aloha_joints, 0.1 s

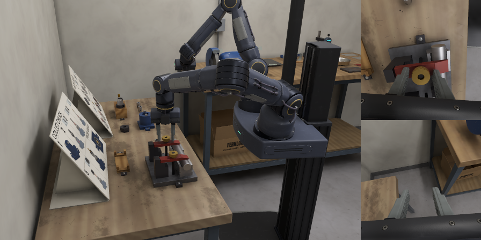R joints -4 19 -23 117 98 -53 126, 388 -486 1048, 6 -73 -69, -100 -8 0, 42. L joints 28 54 54 94 115 -74 -43, 500 167 964, 0 0 -100, -100 3 0, 43. Torso joints 582. Base. Camera 510 1313 1542, -5 -91 -40, -100 6 0
[0.491, 0.937, 0.945, 1.642, 2.009, -1.285, -0.757, 0.39, -0.062, 0.323, -0.408, 2.035, 1.717, -0.927, 2.200, 0.38, 0.582, 0.000, 0.000, 0.000]

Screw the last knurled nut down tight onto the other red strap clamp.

[0.456, 0.902, 0.879, 1.640, 2.061, -1.242, -0.327, 0.39, -0.062, 0.323, -0.408, 2.034, 1.717, -0.927, 2.199, 0.38, 0.582, 0.000, 0.000, 0.000]
